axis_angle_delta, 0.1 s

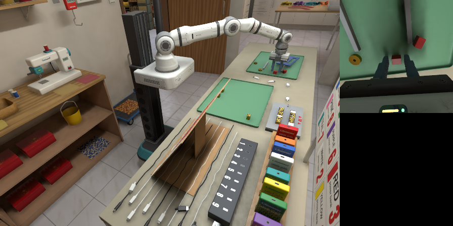R 660 462 30, 0 0 -100, 99 -11 0, 34. Base. Camera 737 -964 642, -47 65 -59, 84 53 -9

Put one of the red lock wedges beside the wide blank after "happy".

position: 0.0 0.0 0.0; gripper: 1.3
base: 0.0 0.0 0.0
